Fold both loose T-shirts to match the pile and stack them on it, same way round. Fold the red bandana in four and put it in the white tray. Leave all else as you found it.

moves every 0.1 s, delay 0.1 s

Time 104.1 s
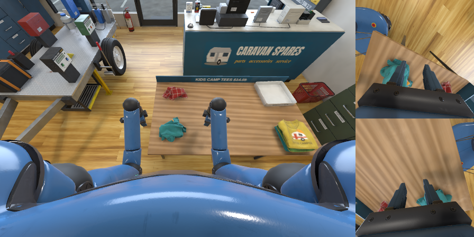C560 R549675348500599514466513407044e552649268 L443674349500599514466487593045e445649268 E500560

hold
L505500502
L511501504499500500500
L518501506
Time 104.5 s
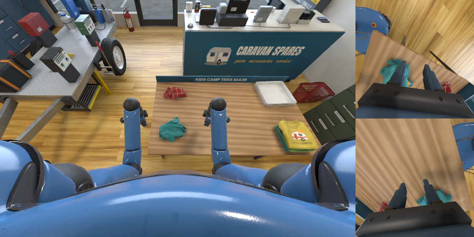C560 R549675348500599514466513407044e552649267 L444675349500599514466487593045e445649268 E500560

L524501508498500500495
L530503510498500500500
L534504512498500500500
L536505513497500499500
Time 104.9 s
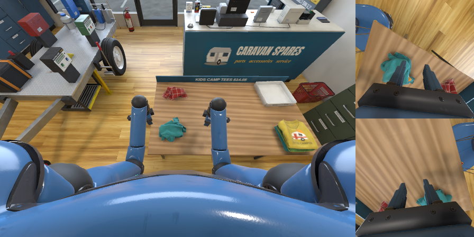C560 R549675348500599514466513407044e552649267 L454676353499599511466489594045e447648273 E500560

L536506513497501499494
L536508512497501499500
L535510512497500500500
L533515512497500500500
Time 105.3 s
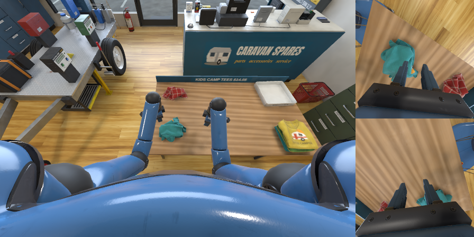C560 R549675348500599514466513407044e552649267 L470679358500600506467494594036e452645281 E500560

L530519511497500499494
L523521508498500499500
L516520506499500500500
L511516504499500500500
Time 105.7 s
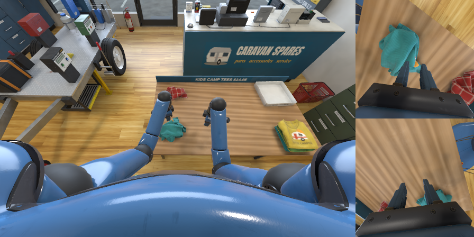C560 R549675348500599514466513407044e552649267 L483687363500600502467498594030e458642287 E500560

L507511503499500499500
L504506501
hold
hold
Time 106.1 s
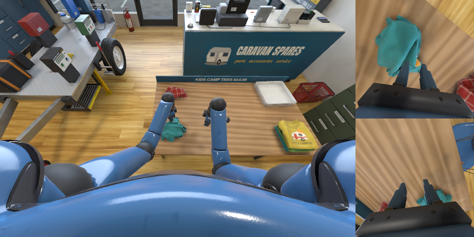C560 R549675348500599514466513407044e552649267 L486692364500600500467500594030e459640289 E500560

hold
L499501500
L500503500
L500505500
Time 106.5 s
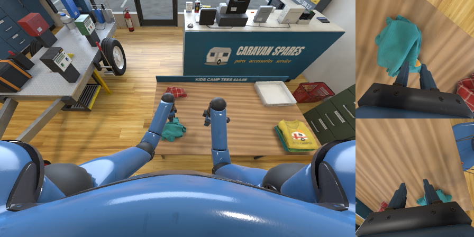C560 R549675348500599514466513407044e552649267 L486693364500600500467500594030e459641289 E500560

L500505500
L500505500
L500505499
L500505499
